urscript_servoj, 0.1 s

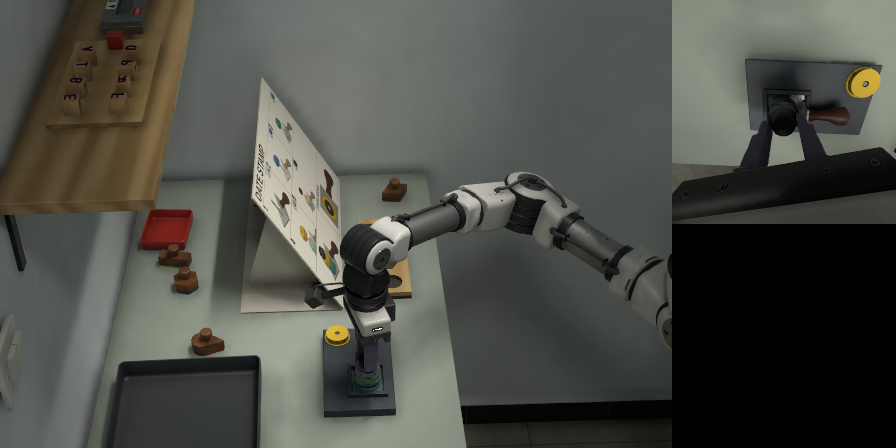R joints 52 96 -78 95 97 -100 -153, 765 -36 82, 1 1 -100, 30 -95 -1, 33. Torso joints 504. Base. Camera 757 1282 1351, 3 -80 -60, -100 -2 -3
servoj([0.9083, 1.6749, -1.3594, 1.6596, 1.6999, -1.7541, -2.6720])
rq_move(178)
set_torso([0.504])
set_base([0.000, 0.000, 0.0000])

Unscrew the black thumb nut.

servoj([0.9063, 1.6746, -1.3591, 1.6576, 1.6993, -1.7579, -2.6881])
rq_move(165)
